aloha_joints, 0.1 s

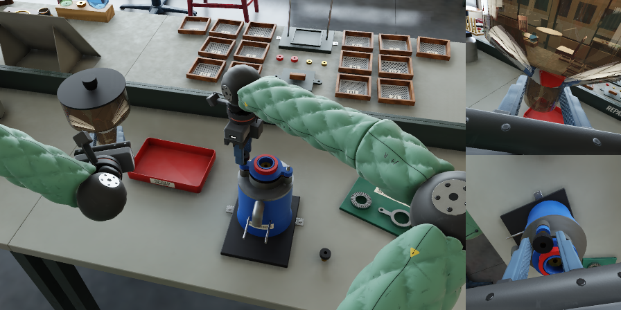R joints 119 30 -115 95 -65 79 153, 811 -87 245, 0 0 -100, 99 -10 0, 37. L joints 133 36 -121 137 -138 109 -59, 669 181 371, 86 48 -16, 49 -87 0, 47. Torso joints 505. Base. Camera 103 -318 1016, 65 24 -72, 31 -95 -4
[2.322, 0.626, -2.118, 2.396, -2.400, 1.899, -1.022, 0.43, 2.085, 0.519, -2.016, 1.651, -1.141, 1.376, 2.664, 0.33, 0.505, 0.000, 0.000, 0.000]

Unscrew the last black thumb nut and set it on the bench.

[2.323, 0.626, -2.119, 2.397, -2.401, 1.900, -1.022, 0.34, 2.083, 0.518, -2.013, 1.650, -1.141, 1.378, 2.651, 0.00, 0.505, 0.000, 0.000, 0.000]
